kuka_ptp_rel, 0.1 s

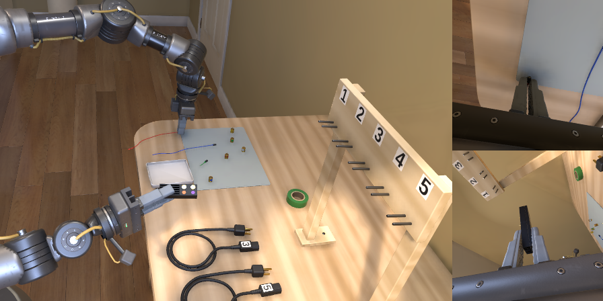R joints 52 -6 -66 65 4 2 -32, 647 243 208, 50 85 17, -12 26 -96, 14. L joints 95 66 -130 51 -67 25 -63, 409 719 13, -7 -5 -100, 62 -78 0, 5. Torso joints 704. Camera 999 -360 851, -29 75 -59, 89 44 12

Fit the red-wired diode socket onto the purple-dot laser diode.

R: PTP_REL {A1 -0.01, A2 0.02, A3 0.00, A4 0.06, A5 0.01, A6 -0.02, A7 -0.01}
R: GRIP(0.1)
L: PTP_REL {A1 1.62, A2 0.44, A3 -0.05, A4 0.66, A5 -1.41, A6 -0.64, A7 -0.38}
L: GRIP(0.1)
